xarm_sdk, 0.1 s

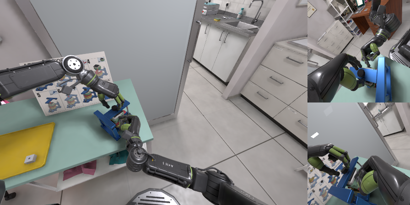R 431 186 103, 52 83 -20, 85 -53 0, 0, tips 21 44 81, 18 41 121, 6 44 74, -10 40 66, -22 39 60. L 457 221 152, -1 0 -100, -4 100 0, 35, tips 15 -22 124, 24 -72 126, 6 -72 125, -10 -40 64, -21 -39 57. Base. Camera 102 8 567, 69 4 -73, 7 -100 0
right.set_servo_cartesian([431.1, 186.1, 103.0, 179.9, -78.4, 58.3])
right.set_gripper_position(0)
right.move_thumb(21.0, 44.3, 80.6)
right.move_index(18.5, 41.2, 121.3)
right.move_middle(6.4, 43.6, 74.2)
right.move_ring(-10.1, 40.1, 66.4)
right.move_little(-22.2, 38.6, 59.6)
left.set_servo_cartesian([457.3, 221.0, 152.2, 179.8, -0.3, -177.7])
left.set_gripper_position(312)
left.move_thumb(15.5, -21.7, 124.0)
left.move_index(24.0, -71.9, 125.7)
left.move_middle(6.4, -71.9, 125.3)
left.move_ring(-9.8, -40.5, 64.2)
left.move_little(-21.3, -39.3, 56.8)
base.move(0.0, 0.0, 0.0)

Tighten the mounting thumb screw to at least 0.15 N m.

right.set_servo_cartesian([431.9, 185.9, 101.6, 179.9, -78.2, 58.3])
right.move_thumb(21.0, 44.4, 80.6)
right.move_index(17.5, 42.1, 122.2)
right.move_middle(6.6, 43.6, 74.0)
right.move_ring(-10.0, 39.9, 67.0)
right.move_little(-21.7, 38.9, 60.2)
left.set_servo_cartesian([457.7, 220.0, 153.6, 180.2, 0.1, -154.9])
left.set_gripper_position(314)
left.move_thumb(15.3, -21.9, 124.0)
left.move_index(24.0, -71.8, 125.7)
left.move_middle(5.7, -72.3, 125.4)
left.move_ring(-9.8, -40.6, 65.7)
left.move_little(-21.1, -39.3, 58.2)
base.move(-0.1, 0.0, 0.0)
